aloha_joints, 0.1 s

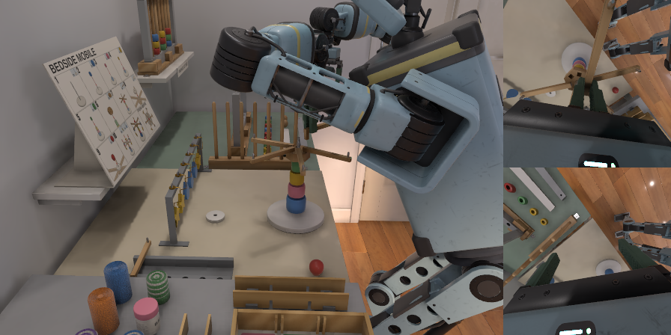R joints 148 64 -101 121 -70 97 -31, 404 -298 323, 0 0 -100, -100 3 0, 110. L joints 138 20 -92 123 -67 82 159, 321 28 287, -6 -2 -100, -85 52 4, 11. Torso joints 406. Base. Camera 6 1000 653, 41 -80 -43, -89 -45 -1
[2.410, 0.357, -1.597, 2.142, -1.168, 1.439, 2.784, 0.10, 2.576, 1.112, -1.767, 2.113, -1.224, 1.695, -0.541, 1.00, 0.406, 0.000, 0.000, 0.000]

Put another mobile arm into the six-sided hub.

[2.394, 0.297, -1.623, 2.110, -1.228, 1.434, 2.747, 0.00, 2.576, 1.112, -1.767, 2.114, -1.223, 1.695, -0.540, 1.00, 0.406, 0.000, 0.000, 0.000]
